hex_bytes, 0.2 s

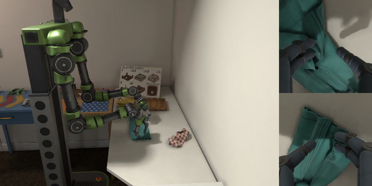R 11 880 1386, 8 99 7, -76 11 -64, 33, tips 0 -26 146, 12 25 147, -12 25 147. L 31 871 1583, 9 99 -6, 86 -11 -50, 39, tips 0 28 146, 12 -27 147, -12 -27 146. Base. Camera 914, 0 38 92, 100 0 0

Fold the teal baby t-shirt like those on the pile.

8217DC7EF87780E7FDBA680080080080080080080080080083E8857FC78A8127D3AEE8008008008007F2801800800800800800800
